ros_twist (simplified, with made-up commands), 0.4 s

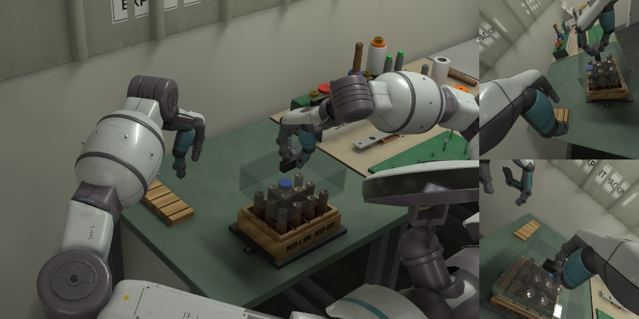R 654 -141 229, 8 -3 -100, 100 1 8, 12, tips 21 42 153, 33 75 155, 9 75 154. L 758 97 253, 0 0 -100, -49 87 0, 33, tips 21 -21 153, 22 -95 154, 9 -54 92. Base. Camera -321 857 1126, 64 -54 -55, -63 -78 3

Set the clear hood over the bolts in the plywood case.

right_twist: {linear: {x: -0.019, y: 0.018, z: -0.098}, angular: {x: -0.10, y: -0.11, z: 0.04}}
right_gripper: {position: 0.000}
right_thumb: {thumb_x: 0.000, thumb_y: 0.000, thumb_z: 0.000}
right_index: {index_x: 0.000, index_y: 0.000, index_z: 0.000}
right_middle: {middle_x: 0.000, middle_y: 0.000, middle_z: 0.000}
left_twist: {linear: {x: 0.000, y: 0.000, z: 0.000}, angular: {x: 0.00, y: 0.00, z: 0.00}}
left_gripper: {position: 0.033}
left_thumb: {thumb_x: 0.000, thumb_y: 0.000, thumb_z: 0.000}
left_index: {index_x: 0.000, index_y: 0.000, index_z: 0.000}
left_middle: {middle_x: 0.000, middle_y: 0.000, middle_z: 0.000}
cmd_vel: {linear: {x: 0.000, y: 0.000}, angular: {z: 0.000}}
